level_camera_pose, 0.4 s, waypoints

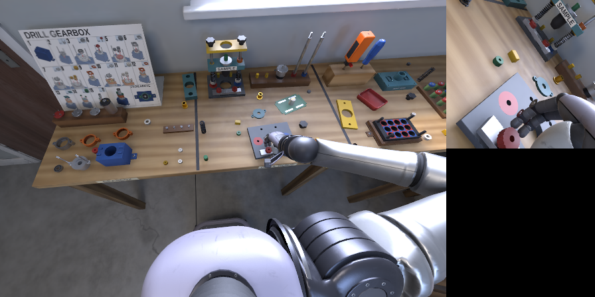R 172 573 288, 1 100 -2, -21 2 98, 33, tips 13 16 104, 20 62 105, 5 63 106, -9 34 55. Base. Head -6 63. Camera 615, 0 89 46, 100 0 0
R543643322501600498479502598033t500500500i500500500m500500500r500500500 B500500500 E500500

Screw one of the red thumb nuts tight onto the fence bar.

R542643323500600500452500588034 E500499
